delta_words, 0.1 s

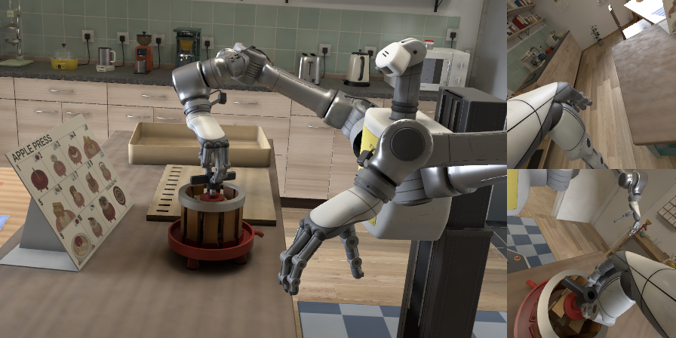R -71 420 1238, -1 100 1, 50 1 -86, 23, tips 15 30 134, 26 69 135, 7 69 135, -11 47 60. L 130 414 771, 0 100 0, 92 0 38, 104, tips 9 10 133, 25 -112 135, 6 -113 135, -11 -113 131. Camera 625, 2 31 95, 100 -6 0

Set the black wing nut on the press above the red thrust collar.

R up 4 cw 1 close 15t498522493i498486495m499490496r500500500 L right 0 tipaway 0
